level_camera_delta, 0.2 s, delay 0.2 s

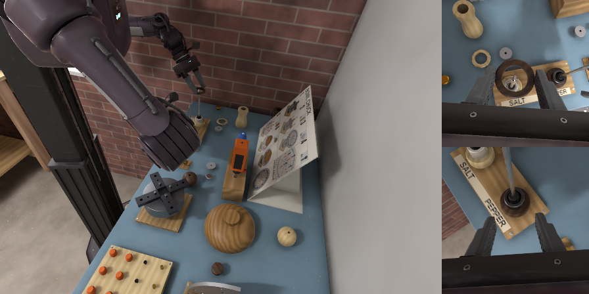R -118 586 720, 43 79 44, 72 0 -69, 50. L -55 479 879, 53 79 -31, -49 -1 -87, 50. Base. Camera 680, 5 67 74, 100 -8 0

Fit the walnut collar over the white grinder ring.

R500500500 L500588500500500500495 B500500500
